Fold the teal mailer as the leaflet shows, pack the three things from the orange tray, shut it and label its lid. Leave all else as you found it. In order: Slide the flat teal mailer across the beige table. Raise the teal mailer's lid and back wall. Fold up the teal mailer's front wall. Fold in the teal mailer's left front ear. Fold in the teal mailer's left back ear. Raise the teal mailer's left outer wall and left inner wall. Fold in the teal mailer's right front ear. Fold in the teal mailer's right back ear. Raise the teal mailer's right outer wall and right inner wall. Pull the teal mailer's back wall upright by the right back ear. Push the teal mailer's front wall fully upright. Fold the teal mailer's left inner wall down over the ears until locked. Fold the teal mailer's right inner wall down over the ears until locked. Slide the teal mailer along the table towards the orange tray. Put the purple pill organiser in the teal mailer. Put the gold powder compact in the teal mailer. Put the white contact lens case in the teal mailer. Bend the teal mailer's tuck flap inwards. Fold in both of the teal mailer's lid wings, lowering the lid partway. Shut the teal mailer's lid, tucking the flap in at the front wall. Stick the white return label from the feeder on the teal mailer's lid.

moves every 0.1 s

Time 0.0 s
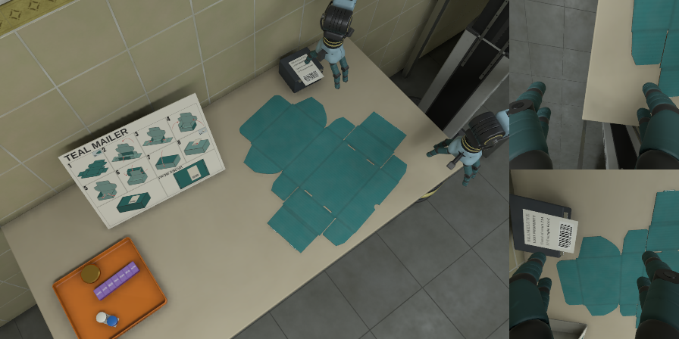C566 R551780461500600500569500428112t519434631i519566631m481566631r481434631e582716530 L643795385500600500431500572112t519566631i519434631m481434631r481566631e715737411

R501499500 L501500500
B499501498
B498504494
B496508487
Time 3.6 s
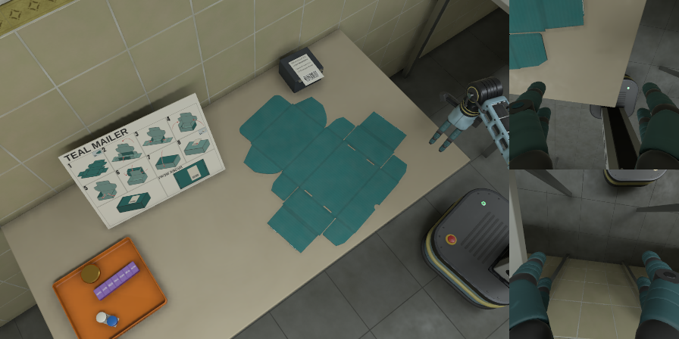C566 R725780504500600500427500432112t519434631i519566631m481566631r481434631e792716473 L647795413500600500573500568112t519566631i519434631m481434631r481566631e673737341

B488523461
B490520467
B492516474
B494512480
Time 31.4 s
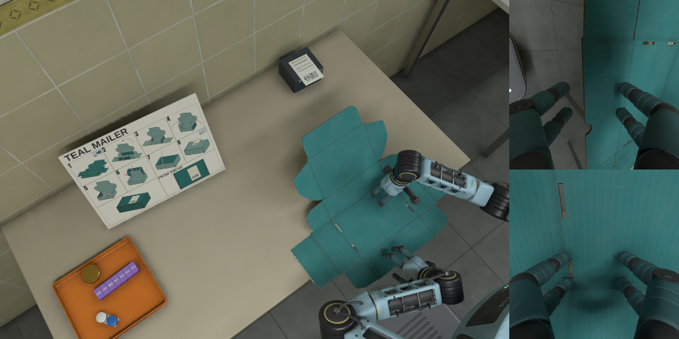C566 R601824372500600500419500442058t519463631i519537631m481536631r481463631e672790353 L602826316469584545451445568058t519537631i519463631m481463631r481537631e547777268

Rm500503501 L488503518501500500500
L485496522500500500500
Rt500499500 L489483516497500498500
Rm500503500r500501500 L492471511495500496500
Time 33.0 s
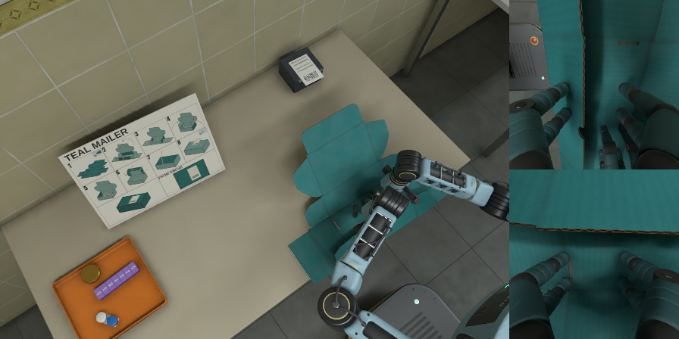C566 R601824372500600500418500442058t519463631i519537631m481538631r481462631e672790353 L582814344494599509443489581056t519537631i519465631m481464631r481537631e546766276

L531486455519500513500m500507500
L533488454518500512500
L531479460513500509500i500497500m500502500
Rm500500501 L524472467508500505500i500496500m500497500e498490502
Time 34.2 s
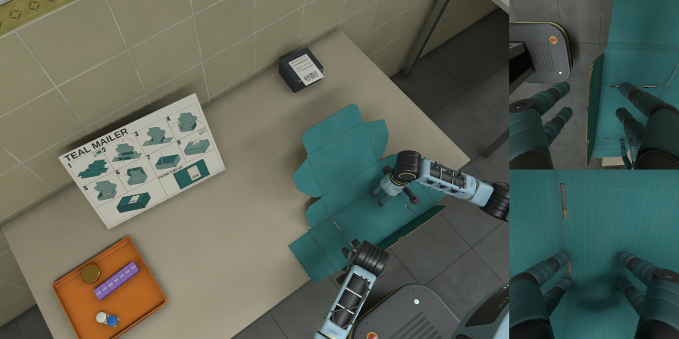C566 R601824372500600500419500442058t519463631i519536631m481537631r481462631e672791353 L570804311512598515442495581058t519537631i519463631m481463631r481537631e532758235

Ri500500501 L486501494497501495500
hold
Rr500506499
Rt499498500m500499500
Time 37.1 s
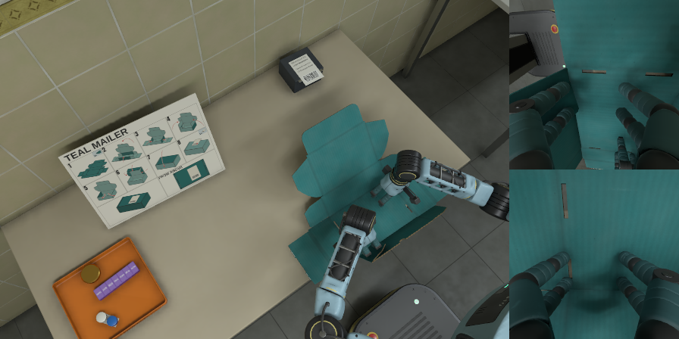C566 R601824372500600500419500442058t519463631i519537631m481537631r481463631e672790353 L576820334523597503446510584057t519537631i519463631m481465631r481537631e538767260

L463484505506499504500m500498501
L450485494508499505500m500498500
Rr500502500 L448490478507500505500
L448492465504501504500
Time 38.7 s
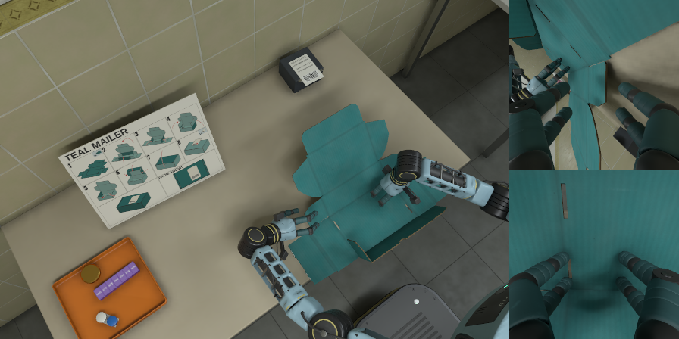C566 R601824372500600500419499442058t519463631i519537631m481537631r481463631e672791353 L533814347573549548433566533057t519537631i519463631m481463632r481537631e541771264

Rr500502500
hold
L508502506
Rm500498500 L521506514
L529508519e504506503
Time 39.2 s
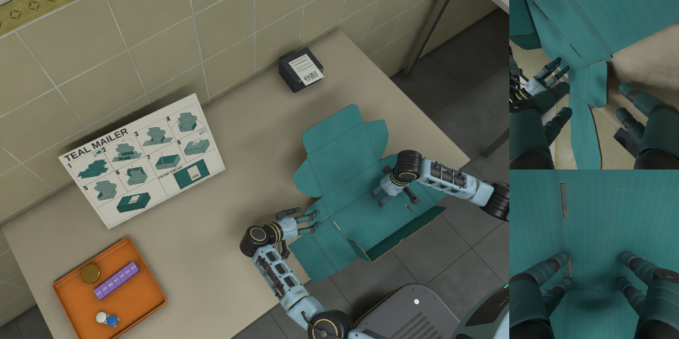C566 R601824372500600500419500442060t519462631i519539631m481537631r481463631e672791353 L536815349573550548433566533057t519537631i519463631m481463632r481537631e542772264

Rt500500501i500501500 L530508518e503506501
L523500507
L515489491499500499500
Ri500500501 L513482480500500500500
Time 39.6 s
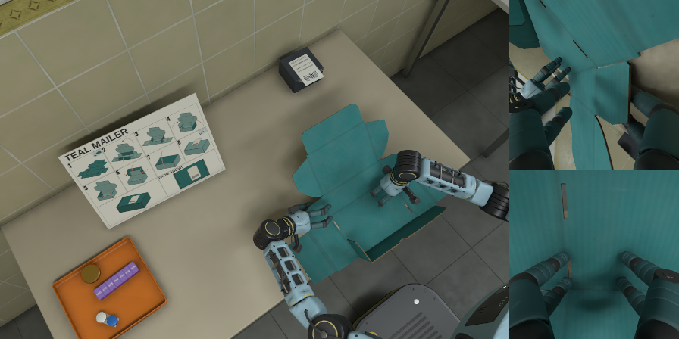C566 R601824372500600500419500442060t519463631i519539631m481537631r481463631e672791353 L544816353573550548433566533057t519537631i519463631m481463632r481537631e541774261

Ri500499501 L516481477503501502500
L523483480508503505500
L528486485513504508500
Ri500499500 L532489491515505510500t500498500
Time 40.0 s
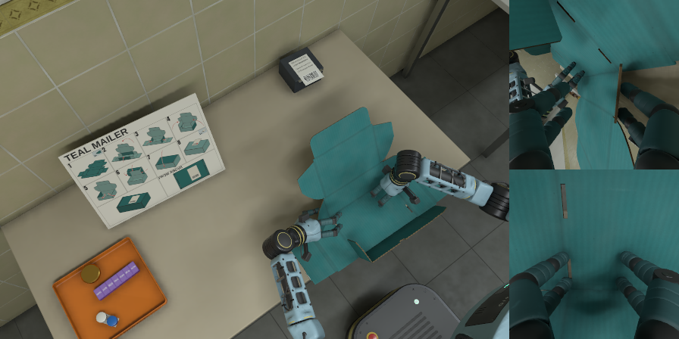C566 R601824372500600500419500442060t519462631i519539631m481537631r481463631e672791353 L551809345570550550430559539058t519538631i519463631m481463632r481539631e538774246

Ri500498500 L534491497516505510500r500498500
Rm500499501 L534494504517505511500r500496500e500502487
Rt500501501 L533499511518505512500r500495500
L529505518516505511500r500494500
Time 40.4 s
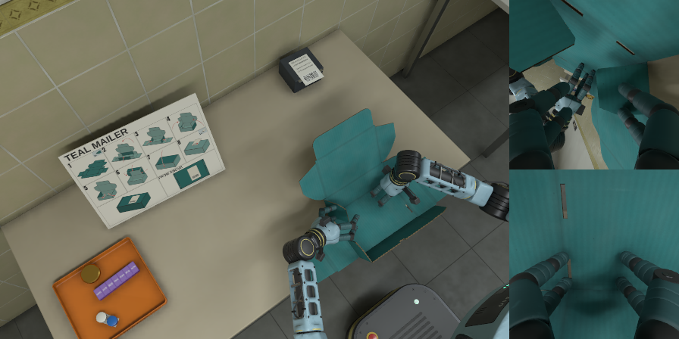C566 R601824372500600500419500442060t518462631i519538631m481536631r481463631e672790353 L563807346566549557425539554057t519537631i519463631m481463632r481539631e538775240

Ri500498500 L524510524511504508500
Rt501501500i500497500 L518515528506502505500r500497499
Rr500500499 L512520531
Rr500499500 L505512518t500501500r500501500
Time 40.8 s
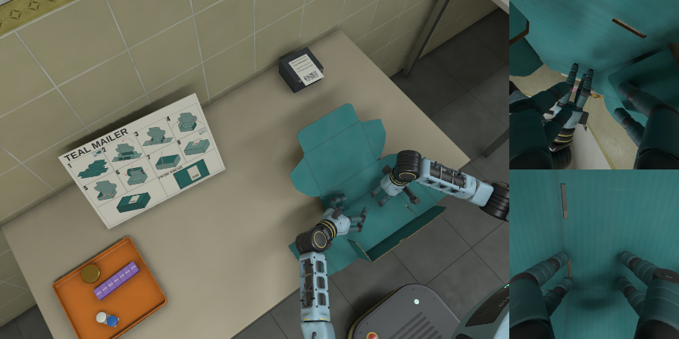C566 R601824372500600500419500442059t519463631i519538631m481537631r481464631e672790353 L569811354565548559425527560057t519536631i519463631m481463632r481535631e541780247

L497493493501500501500r500502500
Ri500497500 L484479475496498497500r500503500
Rm500499500 L470479471486496490500r500502500e487482482
Rr500499500 L458485475482495486500e490483493
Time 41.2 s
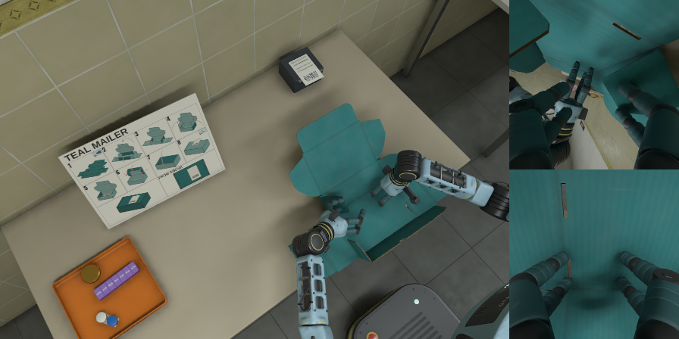C566 R601824372500600500419500441059t519462631i519537631m481536631r481464631e672791353 L565808350565549558425533557058t519537631i519463631m481463632r481536631e539777243

Rt500501500r500499500 L449489478485497488500e492484497
Rm500500501 L451492475489497492500
Rt500502501r500498501 L460494470490496494500
L477501460486491493500
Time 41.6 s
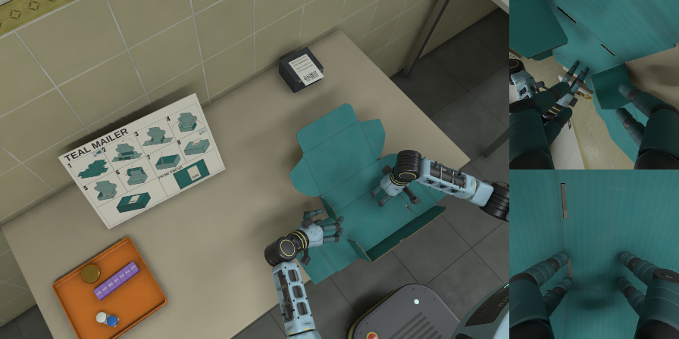C566 R601824372500600500419500441059t519462631i519537631m481536631r481464631e672791353 L548805341569550553427551546058t519537631i519463631m481463632r481537631e536772240

Rm500501501 L495508449479484490500
L507514439473479487500
L513517433469476485500
Rt500502500 L513519429467475483500
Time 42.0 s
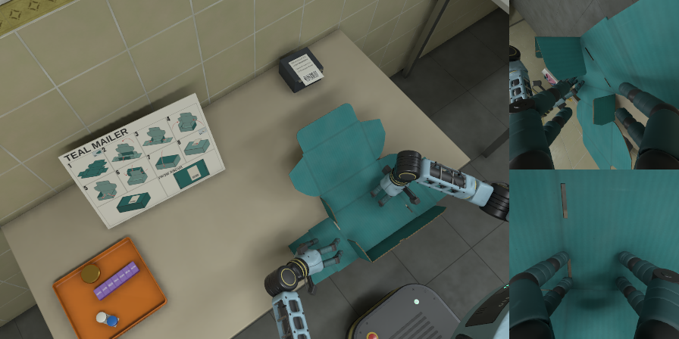C566 R601824372500600500419500441058t519462631i519537631m481536631r481464631e672791353 L548809320563556554429570511058t519537631i519463631m481463632r481537631e536765219

Rm500501500r500497500 L513518429466474483500
L511516438471478485500
L509512454478484489500
L506507473486491493500
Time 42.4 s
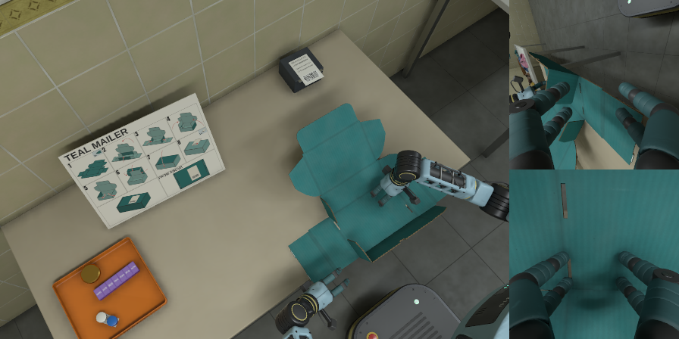C566 R601824372500600500419500441058t519463631i519537631m481537631r481464631e672790353 L552815298559563550447578466058t519537631i519463631m481463632r481537631e539749204

L503503488
Rt500502500r500496500
Rm500502500
Rm500502501 L501500501500500500500
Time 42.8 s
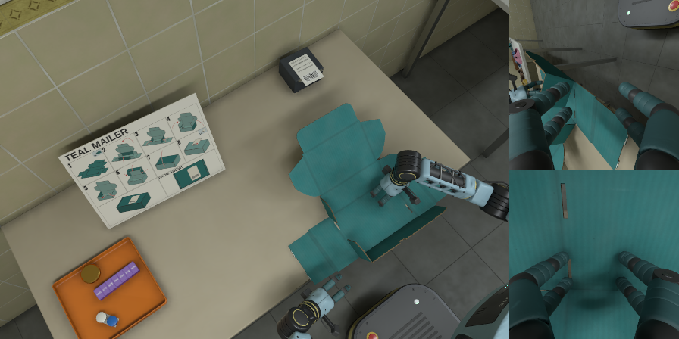C566 R601824372500600500419500441058t519463631i519537631m481537631r481464631e672791353 L553816294560564548450577460058t519537631i519463631m481463632r481537631e540747202

Ri500499501
Rr500496501
Rt500503501 L502508500
L504523500
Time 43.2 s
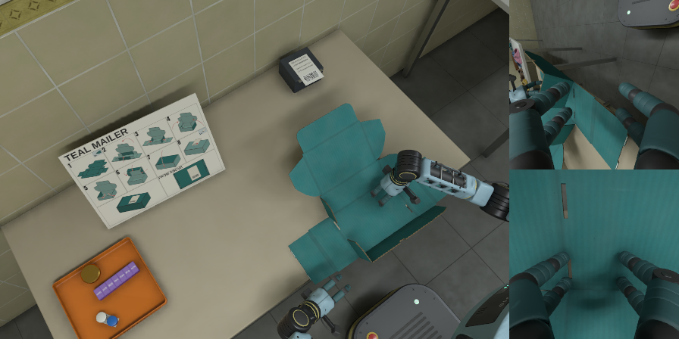C566 R601824372500600500419500442058t519463631i519537631m481537631r481463631e672791353 L553818294560564549450577460058t519537631i519463631m481463632r481537631e540748203

Rr500498500 L501529506
Rr500498500 L494524518
L489511524
L489497524
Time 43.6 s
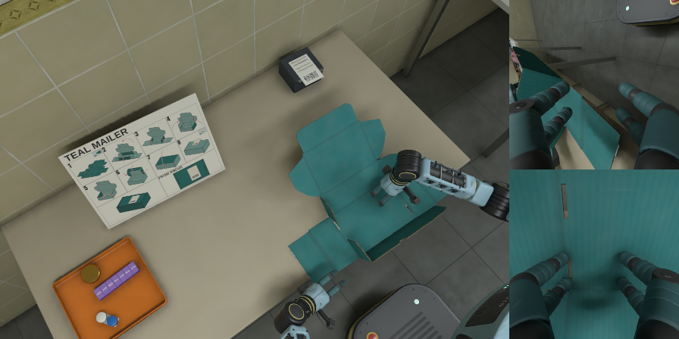C566 R601824372500600500419500442058t519463631i519537631m481537631r481462631e672790353 L551825300560563548451577460058t519537631i519463631m481463632r481537631e539756207

Rt500502500 L493484519500499500500
L498474513
Ri500499500 L502465519499501502500
L503457533495504507500e492504522
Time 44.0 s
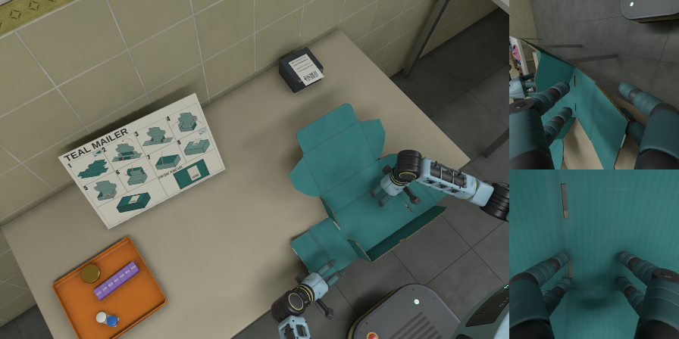C566 R601824372500600500419500442058t519463631i519537631m481537631r481462631e672791353 L549815306559565548449576460058t519537631i519463631m481463632r481537631e538757209

Rm500502500r500499500 L505454548491507512500e487510543
L507456555489508516500e486512561
L518459551488507518500t500499500
L534462541488504519500
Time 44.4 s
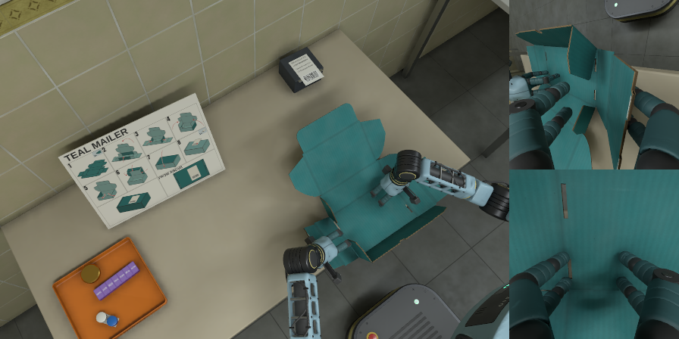C566 R601824372500600500419500442058t519463631i519537631m481537631r481462631e672791353 L553800324549581532433559455059t519538631i519463631m481463632r481538631e533761228

L550468535487501521500t500498500
L559477536487499522500r500498501
L559488537487499521500
L554498534489500517500
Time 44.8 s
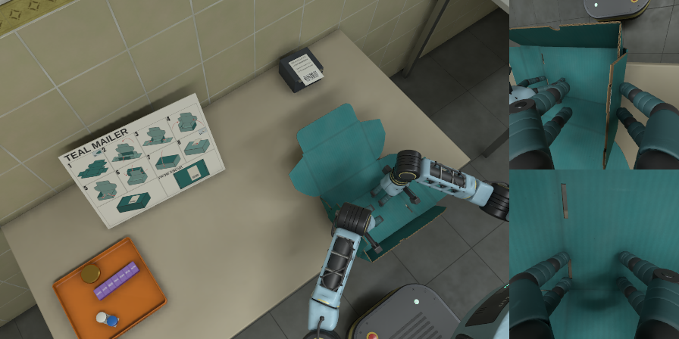C566 R601824372500600500419500442058t519463631i519537631m481537631r481463631e672791353 L572793337526595517421531448058t519537631i519463631m481463632r481538632e534759253

L527501517495500508500
Rr500499500 L486500491504500495500e493501477
Ri500498500m500501501 L457501472510500486500e483504438
Rr500499501 L450507467511500483500r500499499
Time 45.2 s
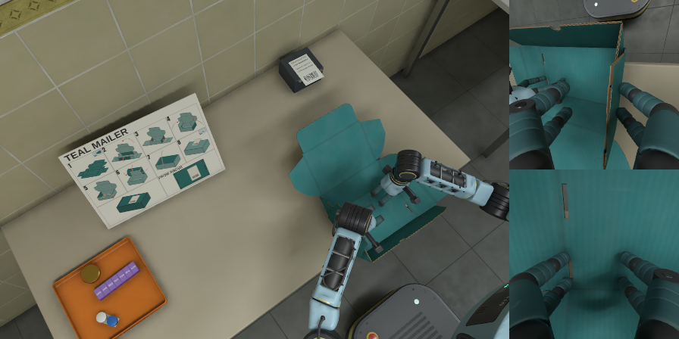C566 R601824372500600500419500442058t519464631i519538631m481538631r481463631e672790353 L570793335529594519421534449057t519537631i519463631m481463632r481537632e534759253

Rr500499501 L460507474509500486500
L472500482506500491500t500501500
L469485481505500492500
L455469471506500490500r500501500
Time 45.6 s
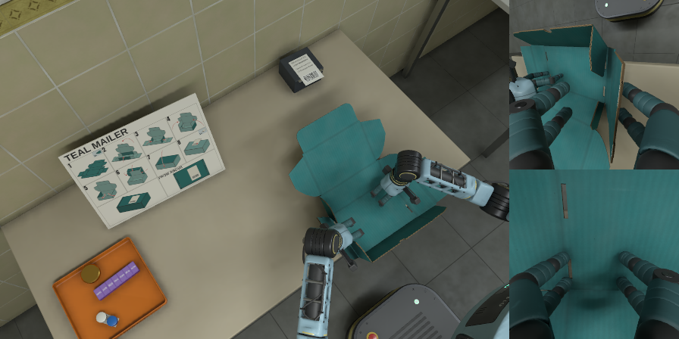C566 R601824372500600500419500442058t519463631i519537631m481537631r481463631e672791353 L555791325543585529428552453058t519537631i519463631m481463632r481537631e532759236

L453466469506500490500
L469477479
hold
hold
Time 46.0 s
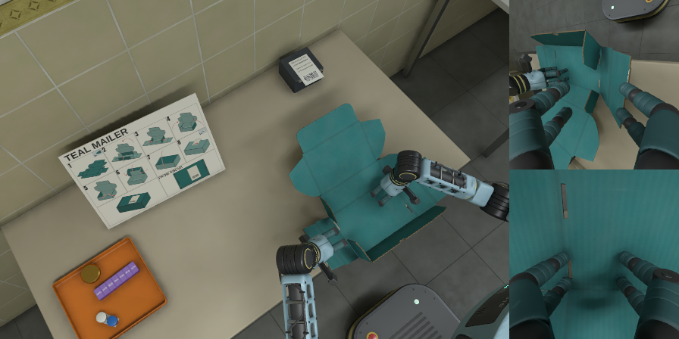C566 R601824372500600500419500442058t519463631i519537631m481537631r481463631e672791353 L545784318549581533432559456058t519537631i519463631m481463632r481537631e532756227

hold
hold
L528508522492500511500
Ri500499501 L555515543485500523500e499502568
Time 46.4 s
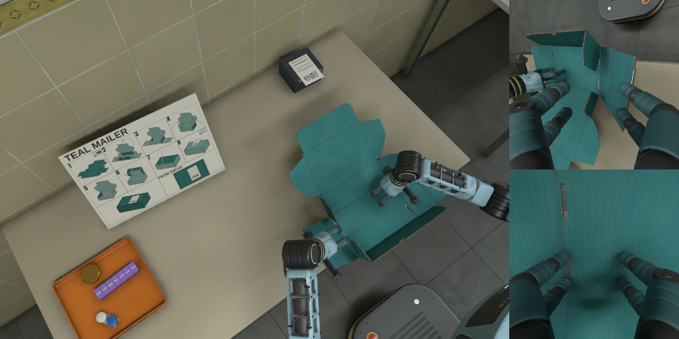C566 R601824372500600500419500442058t518463631i519536631m481537631r481462631e672791353 L550786322544585528429552453058t519537631i519463631m481463632r481537631e532756230

Rt500502500 L571515557481500530500
L569512555481500531500
Rr500500499 L559515546484499527500
L548523537487499523500
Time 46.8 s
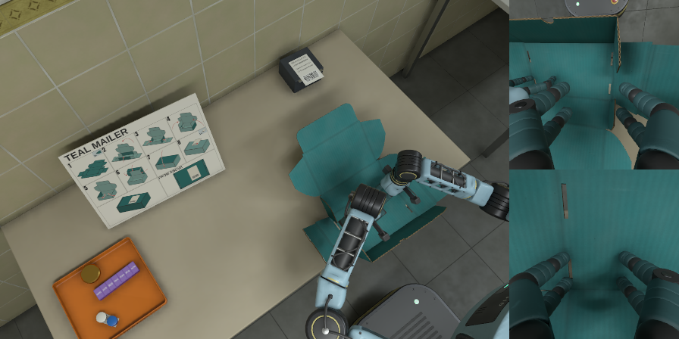C566 R601824372500600500419499442058t519463631i519537631m481537631r481463631e672791353 L572792340511599506417513445058t519537631i519463631m481463632r481537631e537755265

L533538525492500516500
L519551515496500509500
L508562506
Ri500498500r500500501 L501565501e505524497
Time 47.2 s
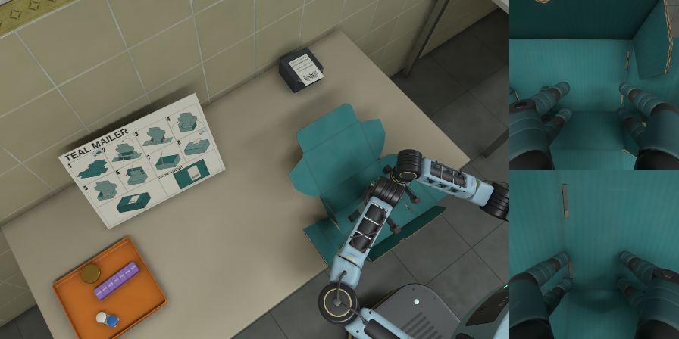C566 R601824372500600499419499442058t519464631i519537631m481538631r481463630e672791353 L578810346500600500417500445058t519537631i519463631m481463632r481537631e545759277

Rt500500501m500500501 L499556499
R501507499m500500501 L499542499
R502491499m500501500e503492509 L500531499
R503472499500501500500m500501500e505480520 L500524500
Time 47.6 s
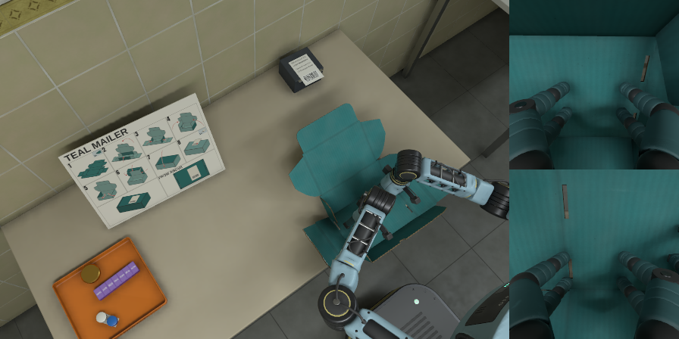C566 R601824372500600499419500442057t518463631i519536631m481538632r481463631e672790354 L578824346500600500417500445058t519537631i519463631m481463632r481537631e546765276

R504449499i500500499m500500499e504466530 L501514499
R507438498500499500500i500501500e506457533 L500511498t500499500r500499500
R516447497500486502500i500501500m500499500e521456534 Lm500499500
R529462494500469504500t500499499e541457533
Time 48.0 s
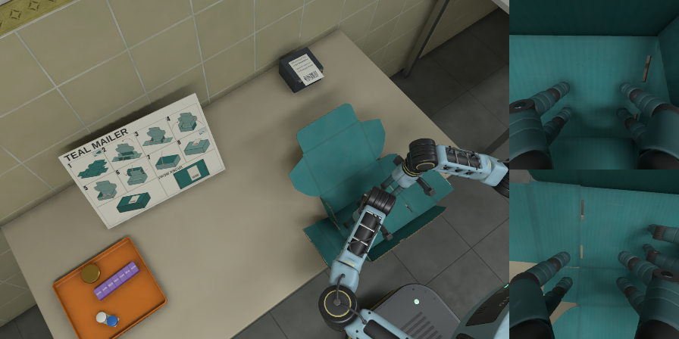C566 R605804371498600501424499435057t518464632i519537631m481537631r481463631e676777365 L578825346500600501417500445059t519538630i519463631m481463631r481538631e546766276

R543475490499453506500e560458529 Lt500498501
R552481487498444507500e568465519 Lr500499501
R555484486498440507500e568475508
R553487485499439508500 Lm500499501r500498501
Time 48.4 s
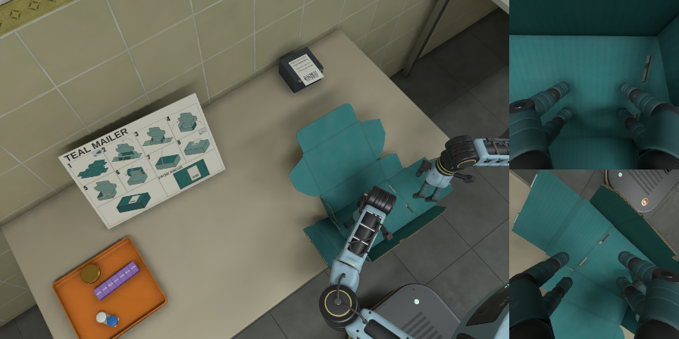C566 R620797368491600497473495404058t518463631i519537631m481537631r481463631e698764373 L578824346500600500417500445058t519538631i519463631m481463631r481538631e546766276

R547504482501438509500 Li500499501
R539520480502441510500 Lt500497501
R528526482502453508500
R517520487502468506500
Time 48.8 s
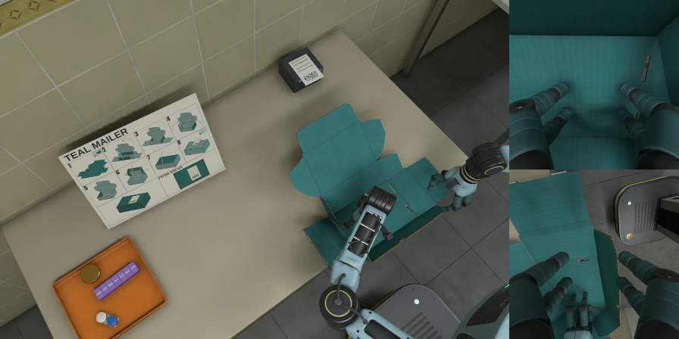C566 R636802361483598489547499412058t518463631i519537631m481537631r481463631e719763369 L578824346499600500417500445058t519538631i519463631m481463631r481538631e546766276

R508511492501483503500 Li500499501
Lm500498500
Lr500497500
hold
Lt500497500
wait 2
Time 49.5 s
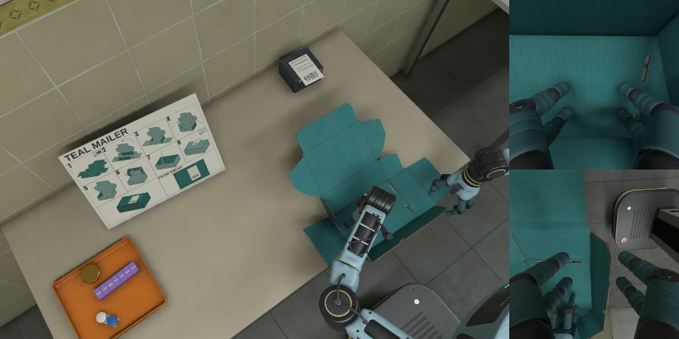C566 R637804359482598488555500417058t518463631i519537631m481537631r481463631e722763368 L578824346500600500417500445058t519537631i519463631m481463631r481537631e546766276

R499501501
Lt500497500
hold
R499500500 Lt500496501
L501511499i500500501
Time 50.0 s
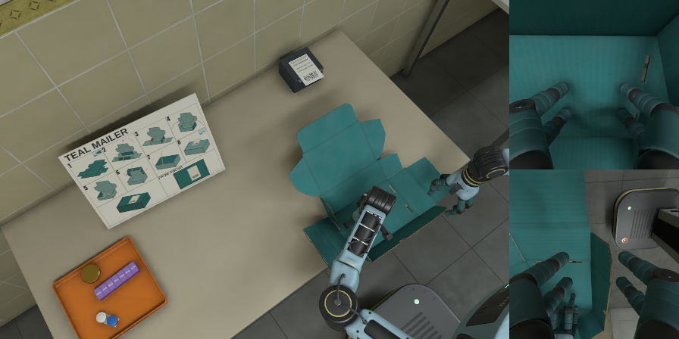C566 R637804360482598488555500417058t518463631i519537631m481537631r481463631e722763368 L578824346500600500417500445058t519537631i519463631m481463631r481537631e546766276

Lm500499501
hold
R500509501 Lt500496500
R500526502
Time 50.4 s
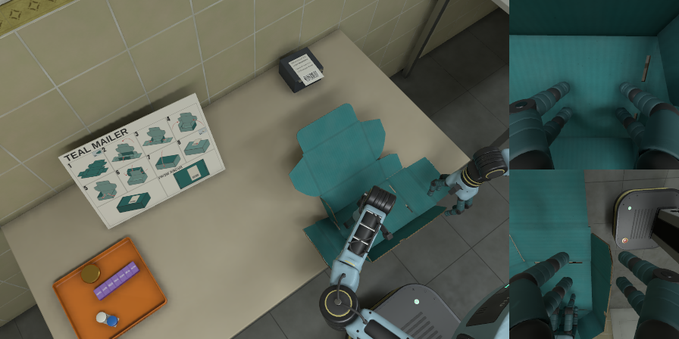C566 R637806360482598488555500417058t518463631i519537631m481537631r481463631e722763368 L578824346500600500416500445058t519538631i519463631m481463631r481536631e546766276

R501540503
R502547503 Lm500498500r500499500
R502542507 Lt500495500
R501529515
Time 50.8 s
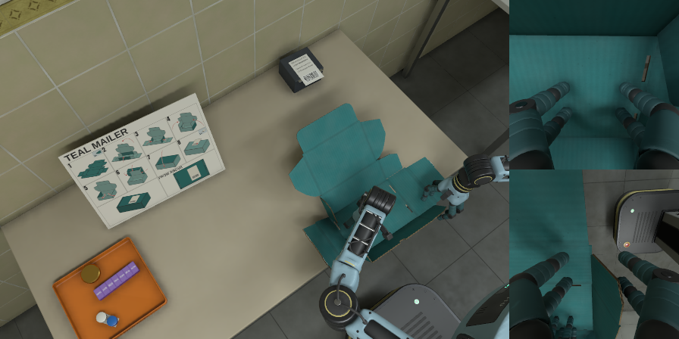C566 R638821362483598488555500417058t518463631i519537631m481537631r481463631e723767366 L578824346500600500416500445058t519538631i519463631m481463631r481536631e546766276

R498512523
R493498527
R486489527
R479486524 Lr500500501
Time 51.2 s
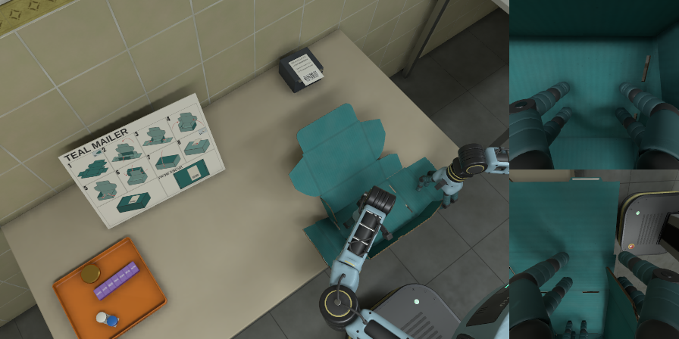C566 R635822370482598488555500417058t518463631i519537631m481537631r481463631e720768366 L578824346500600500416500445058t519538631i519463631m481463631r481536631e546766276

R474486518 Lr500501500
R470486511
R468488501
R468489492 Lt500494500
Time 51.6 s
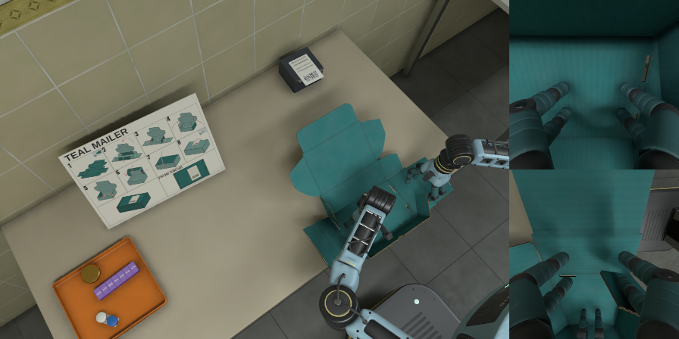C566 R624816374483598488555500417058t518463631i519537631m481538631r481463631e710770369 L578824346500600500416500445058t519538631i519463631m481463631r481536631e546766276

R471493484499500499500m500498499
R474497479497500498500m500497499
R478503475496500497500
R482507472495500497500
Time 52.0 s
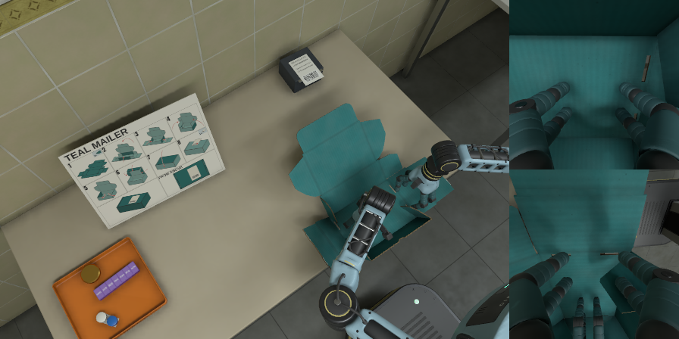C566 R615816366486598485555495417058t518463631i519537631m481536631r481463631e700772370 L578824346500600500416500445058t519538631i519463631m481463631r481536631e546766276

R487512469495499497500
R492518466495499497500 Lm500498500
R497511482497500499500m500501501 Lr500502500
R502493512501501502500m500502501e505493503
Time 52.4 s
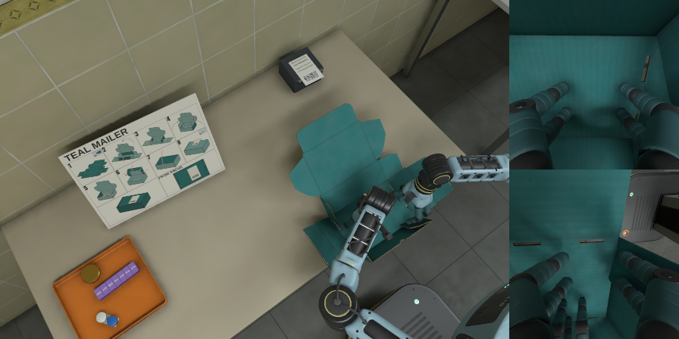C566 R613820357489597480556490418058t518463631i519537631m481535630r481463631e695775369 L578824346500600500416500445058t519537631i519463631m481463631r481536631e546766276

R513481535506501504500 Lt500494500
R528483541508501505500
R543489537507500504500m500502500 Lr500503501
R553493532505499502500m500501500
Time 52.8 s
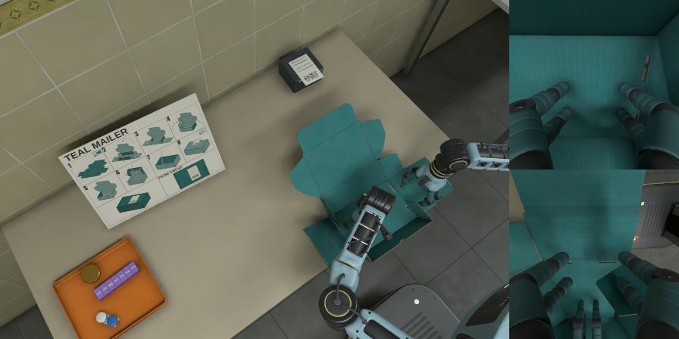C566 R623814371483598488555500417058t518463631i519537631m481537631r481463631e706770370 L578824346500600500416500445058t519537631i519463631m481463631r481536631e546766276

R546494531499502501500
R527496532489509504500
R503499537476519509500
R482503543464530515500
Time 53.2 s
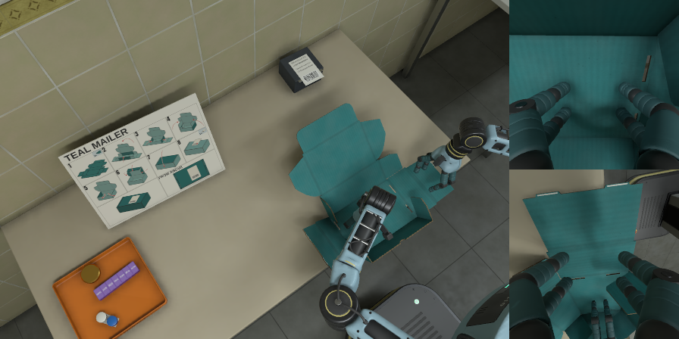C566 R631813383473593475543488411058t518463631i519537631m481537631r481463631e717767368 L578824346500600500416500445057t519537631i519464631m481462631r481537631e546766276

R469505548456537519500 Lm500500501
R464506552451542521500 Li500498501
R468506546456538519500 Lt499494500m500501500
R476505534466529515500
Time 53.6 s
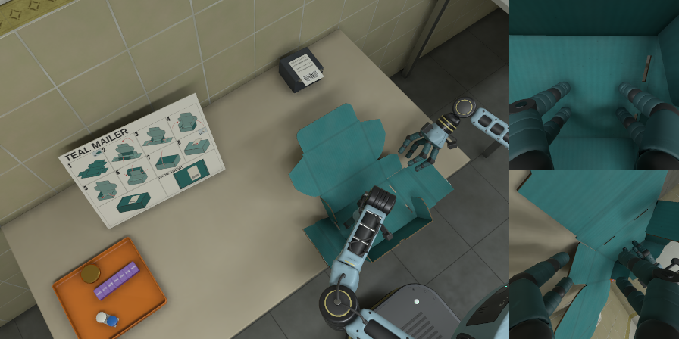C566 R620813398440564452512448416058t518463631i519537631m481537631r481463631e704774369 L578824346500600501416500445057t519537631i519464631m481462631r481537631e546766276

R485504520480518509500
R492502509491509504500
R496501503497504501500 Lt500496501
Lm500502500
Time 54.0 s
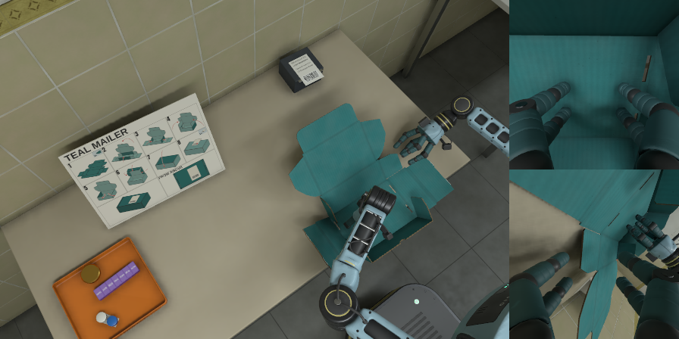C566 R616814403428550452504433425058t518463631i519537631m481537631r481463631e699777368 L578824346500600500416500445056t518536631i519464631m481462631r481537631e546766276

hold
Lt500496500i500497500
hold
Lt500497500m500502500
R499500499
Li500496501
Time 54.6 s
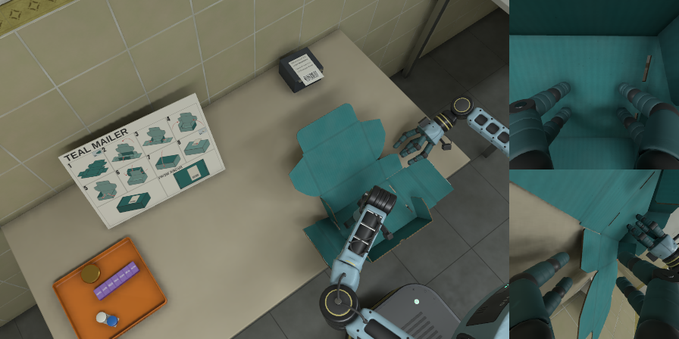C566 R616814403428550452504433425058t518463631i519537631m481537631r481463631e699777368 L578824346499600500416500445056t518536631i519464631m481462631r481537631e546766277

Lm500503500
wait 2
R486504491 Lt501498500
R473508483e492504498 Li500495501
R468509479 Lr500501500
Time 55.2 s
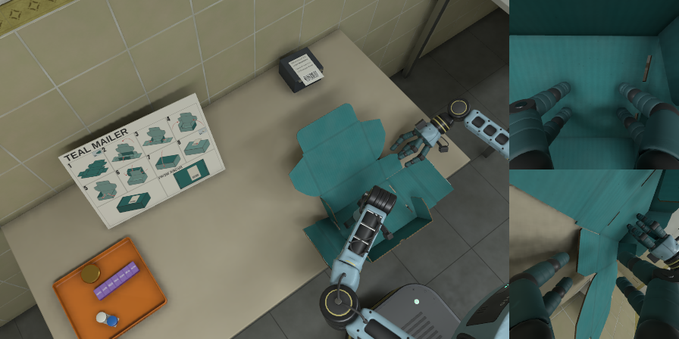C566 R612815401428550452504433426058t518463631i519537631m481537631r481463631e698778367 L578824346500600500416500445056t519536631i519464631m481463631r481538631e546766276

R475505481
R493495483
R508485483
R514480480502500501500 Lt500499501i500494501
